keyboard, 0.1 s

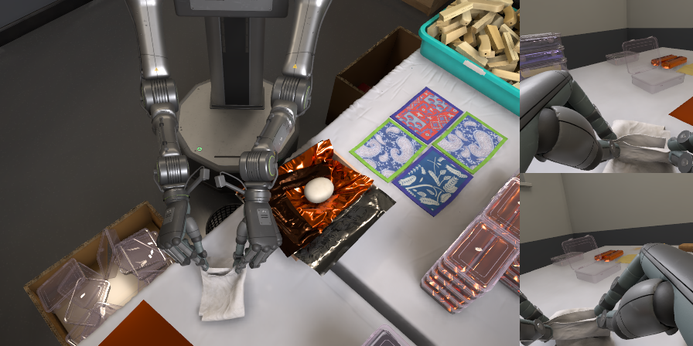R -113 1017 401, 55 60 -57, -43 -38 -82, 0, tips 13 50 148, 22 60 149, 8 54 74, -12 51 67, -26 49 60. L -25 1019 396, -36 80 -47, -46 28 84, 0, tips 17 -45 149, 20 -60 149, 8 -54 75, -12 -51 67, -26 -50 60. Camera 1842, 2 84 55, 100 -2 0

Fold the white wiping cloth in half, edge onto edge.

-
